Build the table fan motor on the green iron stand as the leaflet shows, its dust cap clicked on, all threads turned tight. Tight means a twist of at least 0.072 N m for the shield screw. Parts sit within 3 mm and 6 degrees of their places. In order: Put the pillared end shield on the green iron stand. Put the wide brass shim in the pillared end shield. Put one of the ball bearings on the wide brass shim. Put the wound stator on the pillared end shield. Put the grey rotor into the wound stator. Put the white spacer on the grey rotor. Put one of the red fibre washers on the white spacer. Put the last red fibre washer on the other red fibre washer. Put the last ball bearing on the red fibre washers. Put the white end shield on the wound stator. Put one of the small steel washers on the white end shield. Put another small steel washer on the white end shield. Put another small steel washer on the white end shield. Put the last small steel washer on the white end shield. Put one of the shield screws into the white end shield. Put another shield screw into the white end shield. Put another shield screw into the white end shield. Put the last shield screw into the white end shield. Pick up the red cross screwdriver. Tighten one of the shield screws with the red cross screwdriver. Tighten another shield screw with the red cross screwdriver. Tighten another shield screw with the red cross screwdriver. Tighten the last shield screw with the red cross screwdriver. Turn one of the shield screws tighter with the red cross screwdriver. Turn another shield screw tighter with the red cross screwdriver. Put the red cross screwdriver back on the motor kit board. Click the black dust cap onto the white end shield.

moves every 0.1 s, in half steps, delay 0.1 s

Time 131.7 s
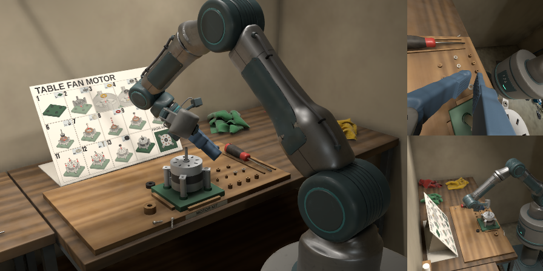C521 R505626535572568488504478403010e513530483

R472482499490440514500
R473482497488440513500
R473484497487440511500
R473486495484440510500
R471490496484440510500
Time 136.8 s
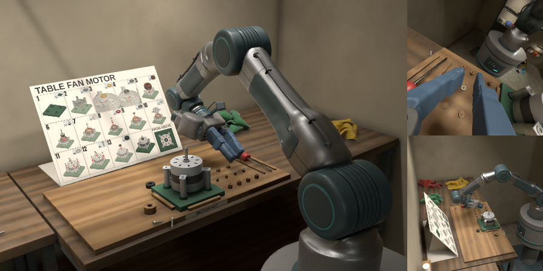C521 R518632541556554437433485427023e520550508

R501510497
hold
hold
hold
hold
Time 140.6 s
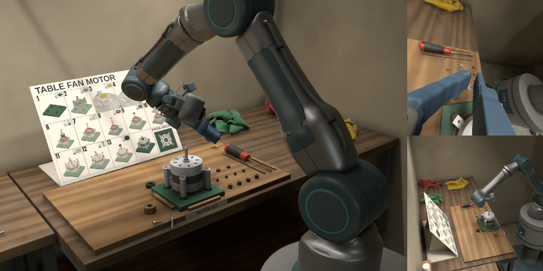C521 R505613536574566513535479409010e517521472

R463488492492434507500
R464490489489434506500
R464490488489436504500
R464492488489436504500
R461494486488434502500
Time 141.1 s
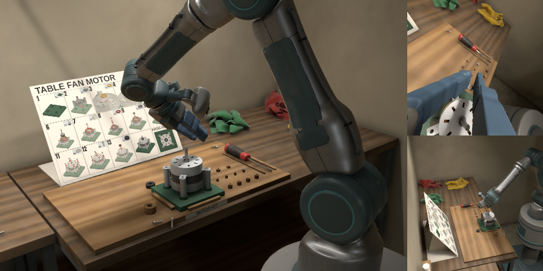C521 R496611533554572544579475444010e525512457

R463496486488434502500
R461498486489434500500
R463500486489436498500
R462502484490436497500
R462504484490434495500
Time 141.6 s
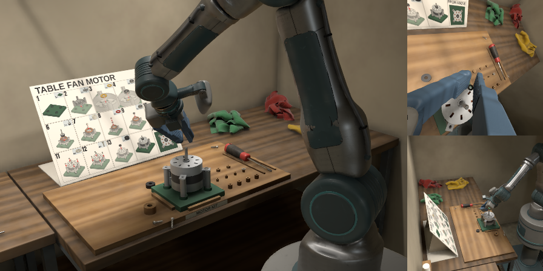C521 R485611530523577559596472499010e535506448

R462506484490434495500
R462510484491434493500
R464514481491436493500
R463520479493434492500
R464526481495436491500
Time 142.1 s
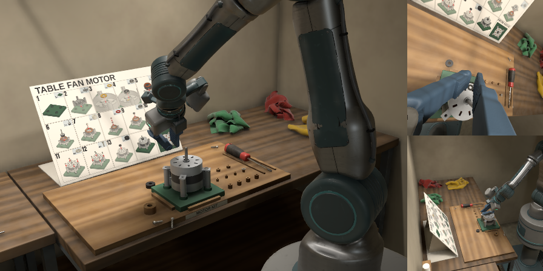C521 R475614526494582557579469553010e542504444

R471534485497448492500
R481538488498464494500
R491528493497482499500
hold
hold
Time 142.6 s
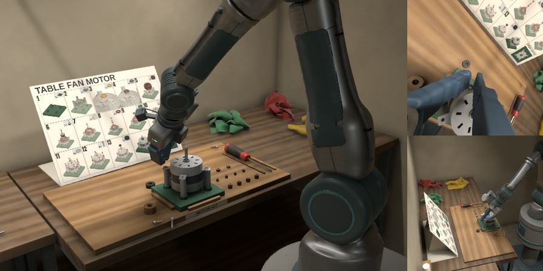C521 R469622522478584549550467580010e540505447

R504496499500500500500
hold
hold
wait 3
R502504499
R500510500
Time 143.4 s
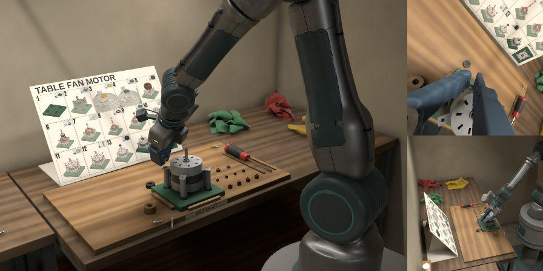C521 R469622522477584549550467580010e540505447

R501512502
R500510500501500502500
R502506499
hold
R502500499
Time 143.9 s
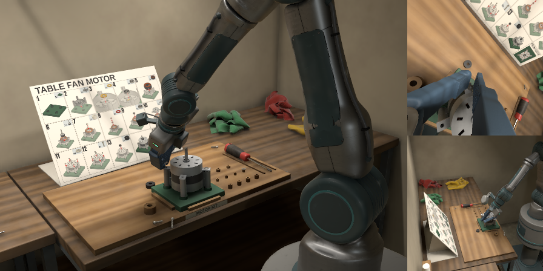C521 R468625523477584549550468580010e539505448

hold
hold
hold
R502496499500500500504
hold
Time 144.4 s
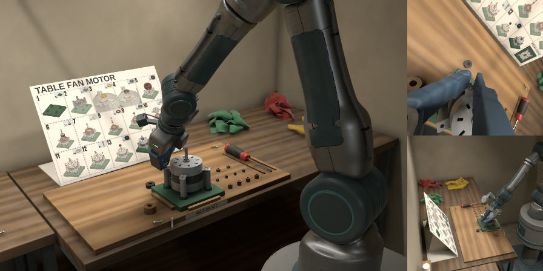C521 R468625523477584549550468580010e538505448

hold
hold
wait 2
R502482499
R504464501501502502509
R517450507501520504500
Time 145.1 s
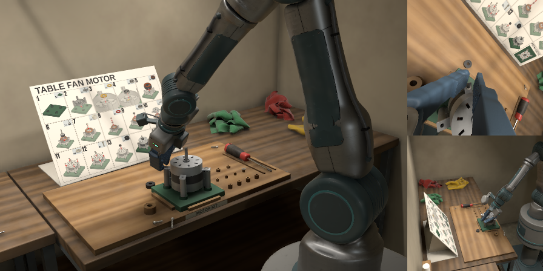C521 R468624523477584549550468580014e539505448

R530452513503542508500
R538462518505558509500
R542472523506562511500
R544480522508564510500
R546484522507566508500
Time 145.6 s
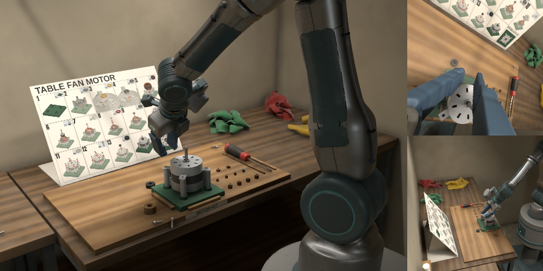C521 R475614526490582557577470557023e543504444

R545488520509566507500
R545490520510564505500
R545492520510564505500
R547492517510564505500
R547494517511566502500
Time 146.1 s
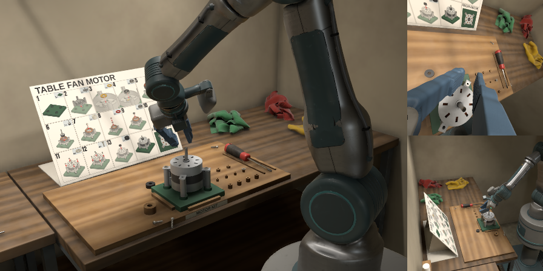C521 R487612532522577560596474498023e535506449

R547496517513566500500
R547498517512564498500
R546500515510564499500
R546500515510564499500
R545502514511564496500
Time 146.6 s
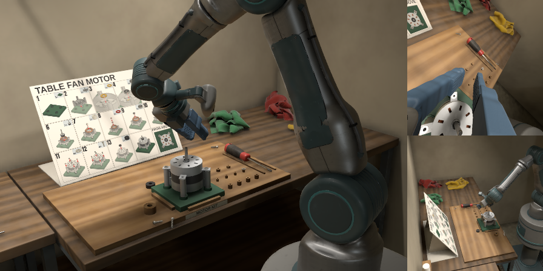C521 R498611536550572548583476449023e527510457

R545504514511564494500
R545506512510564492500
R545508514508564493500
R543510512507564491500
R542512510506564492500
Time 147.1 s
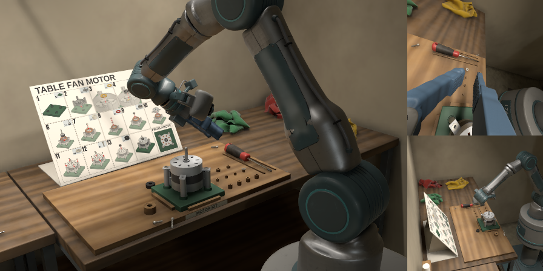C521 R509613541574566515536480409023e518522475

R540516511505564490500
R540520511504564488500
R538524510502564489500
R538532510502564489500
R538540510500564489500
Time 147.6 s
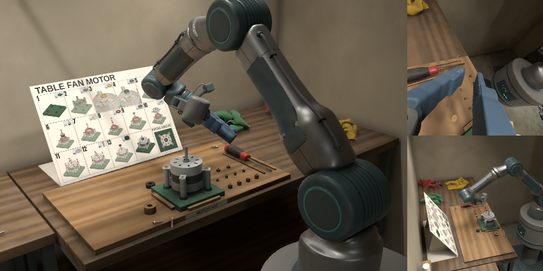C521 R519618544576559473479483404023e518536494

R533558509499560490500
R529570509499552490500
R518568504498534494500
R509554501499516498500
R501528497
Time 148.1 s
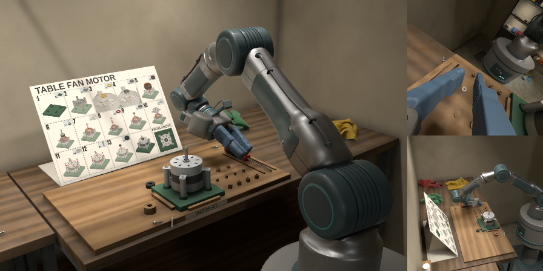C521 R525633546563553443440485421023e522550509

R499508498502500499500
R499498498
hold
hold
hold
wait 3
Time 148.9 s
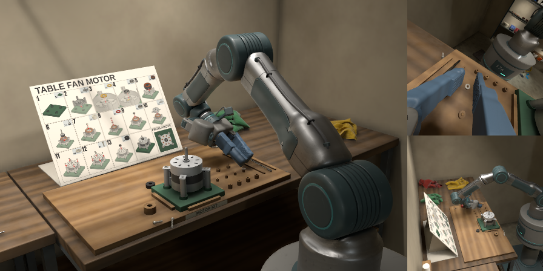C521 R526636546562553442439486422023e522553510

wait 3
R507510491500500500492
R512520487
R510522488
R504516494
R501510497
R501506497
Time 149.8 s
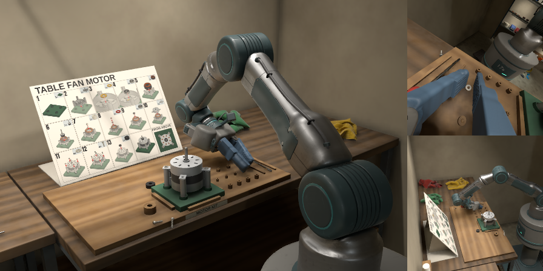C521 R527641544562553442439486422015e522553511

R501502497
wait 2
R502500499
R502498499500502500494
hold
R502498499500500500500
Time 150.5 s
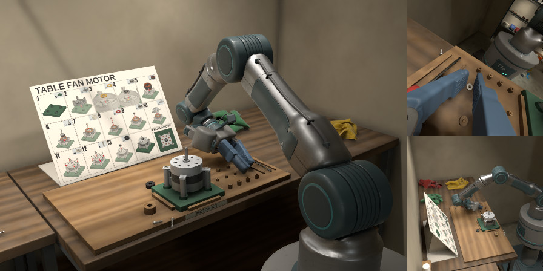C521 R527642545561553441438485423014e522554511

hold
R501496497
R497482492501504502497
R488462485501510504500
R471442468505524509500
